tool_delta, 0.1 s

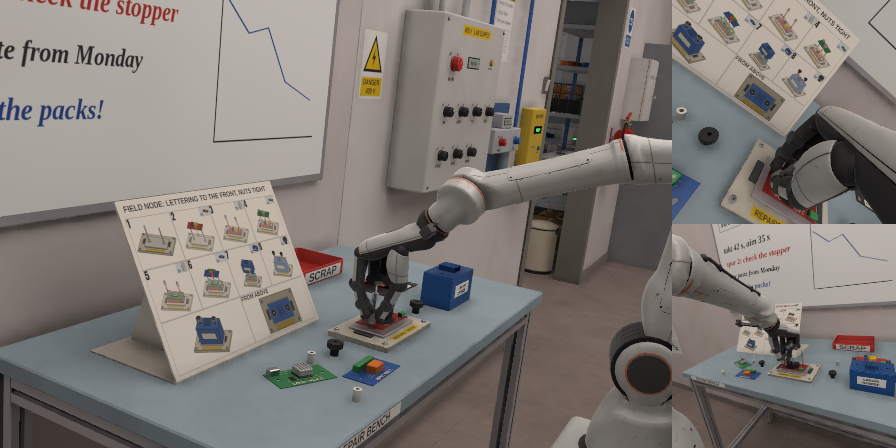R 120 458 1399, -4 100 3, -86 -5 51, 4, tips 22 52 176, 33 77 178, 9 78 179, -14 57 89, -30 56 79. Base. Camera 513, 2 21 98, 99 -10 0

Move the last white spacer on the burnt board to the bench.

R500501485500500500496t500504499i500499500m499497498r500500497l500501498
